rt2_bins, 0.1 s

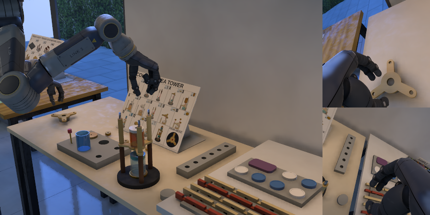R 462 -402 397, 0 0 -100, 99 17 0, 25, tips 15 27 124, 24 67 126, 7 67 126, -10 40 66, -21 39 60. L 245 433 122, 6 -6 -100, -66 -75 0, 40, tips 15 -19 125, 23 -74 126, 6 -74 125, -10 -40 66, -21 -39 59. Base. Camera 130 -1524 772, 31 89 -35, 94 -33 -2

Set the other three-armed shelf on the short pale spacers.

0 128 128 128 128 128 128 188 128 128 128 128 128 128 128 128 128 128 128 128 128 128 128 124 136 117 131 132 134 148 128 128 128 128 128 128 128 128 128 128 128 128 128 128 128 128 128 128
